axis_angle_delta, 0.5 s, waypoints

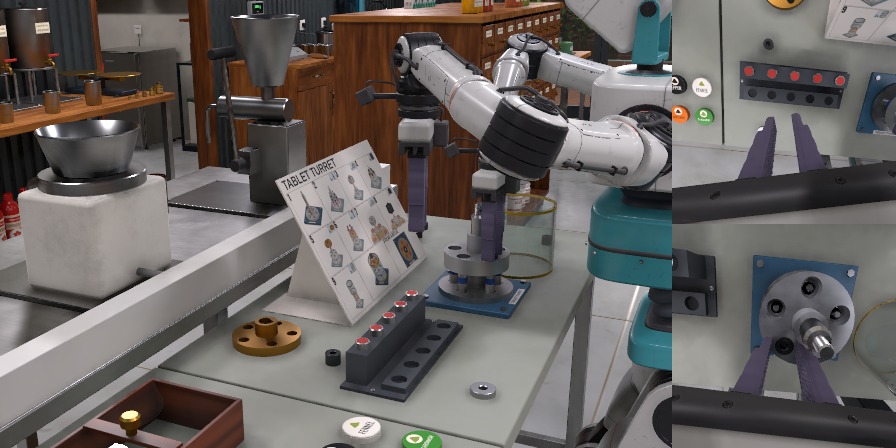R 321 22 108, 0 0 -100, -3 -100 0, 35. L 359 326 248, 0 0 -100, 26 -96 0, 23. Base. Camera -76 1468 614, 43 -85 -29, -89 -45 -2

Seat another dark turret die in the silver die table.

right position: 0.3 -0.5 6.2; rotation: -0.01 0.03 -1.00 2.0; gripper: 3.5
left position: 0.0 0.0 0.0
base: 0.0 0.0 0.0
